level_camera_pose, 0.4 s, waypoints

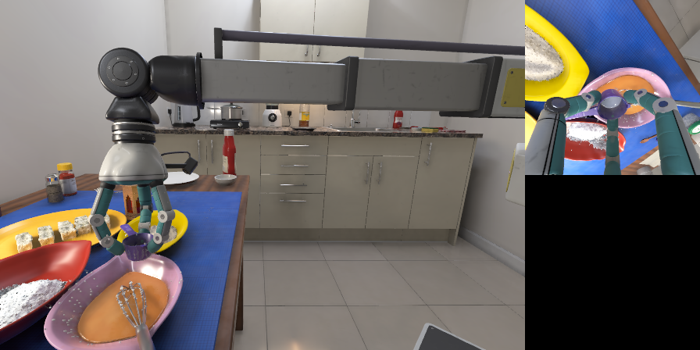R -187 196 368, 4 98 -20, 18 -21 -96, 38, tips 0 -27 146, 23 13 147, -23 14 146. Camera 278, 0 23 97, 100 -2 0
R453549342504598480518479404038t500500500i500500500m500500500

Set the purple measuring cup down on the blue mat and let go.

R457549382504598480518480404024t500504499i496498498m505497498
